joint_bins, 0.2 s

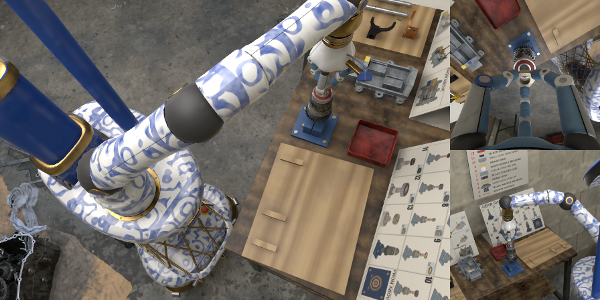R joints -28 46 56 62 -37 89 -144, 378 455 230, 0 -1 -100, -78 -62 0, 24, tips 0 -20 146, 17 10 146, -17 10 146. Torso joints 504. Base. Camera 511 -13 919, -32 27 -91, 83 55 -13

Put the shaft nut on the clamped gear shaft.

132 126 128 140 126 116 131 17 128 128 128 128 128 128 128 128 128 128 128 128 128
